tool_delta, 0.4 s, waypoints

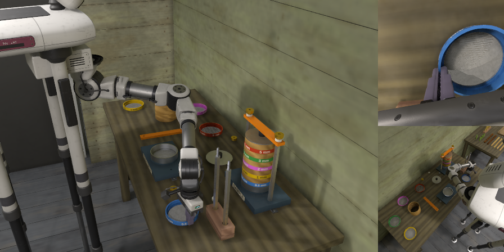R 1 890 907, 0 100 -1, -45 1 89, 2. Base. Camera 1673, 0 49 87, 100 0 0

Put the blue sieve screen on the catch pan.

R493518454500500495498 B500500500
